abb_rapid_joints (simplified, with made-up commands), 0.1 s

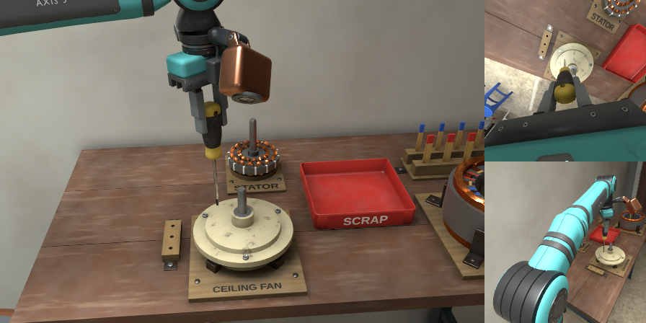R joints -30 -2 89 -3 91 62, 569 277 262, 6 -4 -100, 53 85 0, 31. Camera 841 -394 639, -26 80 -53, 95 30 -3
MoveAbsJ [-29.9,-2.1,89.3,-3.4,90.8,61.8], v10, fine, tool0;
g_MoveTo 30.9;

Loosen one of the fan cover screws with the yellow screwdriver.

MoveAbsJ [-30.9,-3.0,91.0,-3.3,91.2,76.8], v80, fine, tool0;
g_MoveTo 21.7;
